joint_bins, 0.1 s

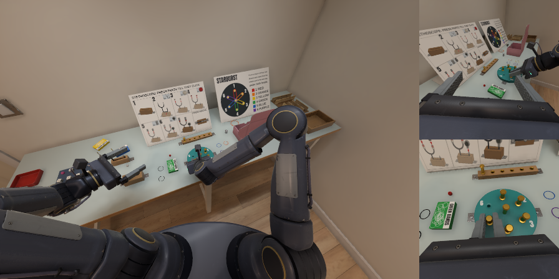R joints -10 57 32 120 47 -55 119, 463 73 44, 70 28 -66, 37 -93 0, 14. L joints 58 3 2 131 73 71 24, 366 300 204, 77 -59 -24, -63 -77 -12, 110. Torso joints 512. Base. Camera 48 0 673, 66 0 -75, -1 -100 0

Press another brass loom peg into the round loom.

128 128 128 128 128 128 128 0 128 128 128 128 128 128 128 255 128 128 128 128
